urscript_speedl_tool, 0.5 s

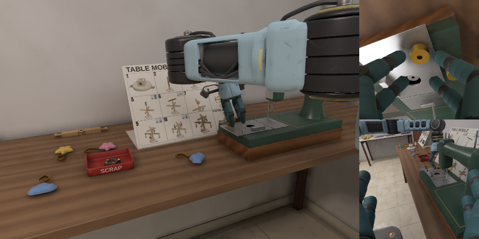R 631 105 782, -99 7 -14, -14 9 99, 112, tips 19 -66 131, 19 66 131, -19 66 131, -19 -66 131. L 179 274 819, 26 97 1, -4 0 100, 31, tips 19 24 131, 19 -23 131, -19 -21 130, -19 21 130. Camera 370, -1 31 95, 100 2 0

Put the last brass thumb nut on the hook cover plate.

speedl(in_tool([0.000, 0.000, -0.001, 0.00, 0.00, 0.00]), a=5) # right
rq_move(0) # right
set_thumb([0.000, 0.000, 0.000]) # right
set_index([0.000, 0.000, 0.000]) # right
set_middle([0.000, 0.000, 0.000]) # right
set_ring([0.000, 0.000, 0.000]) # right
speedl(in_tool([-0.021, 0.030, -0.030, -0.17, 0.00, -0.65]), a=5) # left
rq_move(184) # left
set_thumb([0.000, 0.000, 0.000]) # left
set_index([0.000, 0.000, 0.000]) # left
set_middle([0.000, 0.000, 0.000]) # left
set_ring([0.000, 0.002, 0.002]) # left
